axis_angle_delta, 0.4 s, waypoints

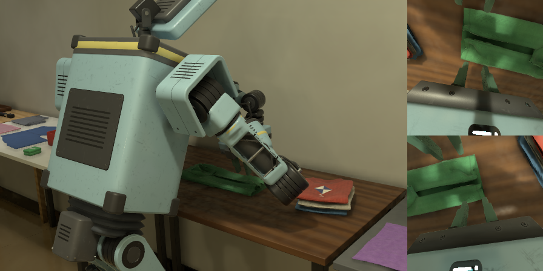R 367 -141 874, 35 1 -94, 1 -100 0, 32. L 479 -114 884, 3 -1 -100, 1 100 -1, 31. Base. Camera -862 -1069 1408, 72 65 -26, 66 -75 -5

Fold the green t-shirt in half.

right position: 0.2 -0.1 -2.7; rotation: 0.13 -0.99 0.06 1.1
left position: 0.2 0.0 -2.5; rotation: -0.07 -0.91 0.40 1.4
base: 0.0 0.0 0.0
